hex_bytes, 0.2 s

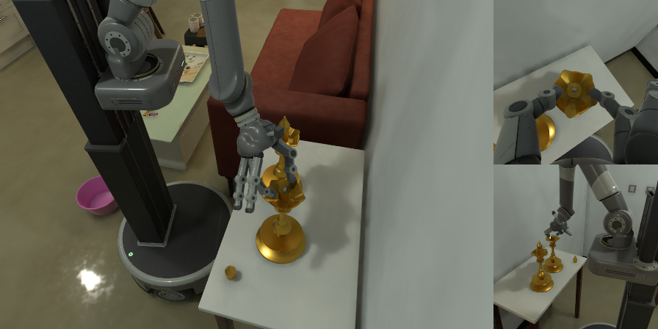R 62 665 528, 43 77 -48, -74 0 -67, 48, tips 0 -37 176, 30 122 159, 0 35 178, -30 122 159. Base. Camera 1672, -3 74 67, 100 4 0

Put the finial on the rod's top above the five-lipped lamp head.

8988D96817B278C847AA080080080080080C7F68008008008008137F8800800800
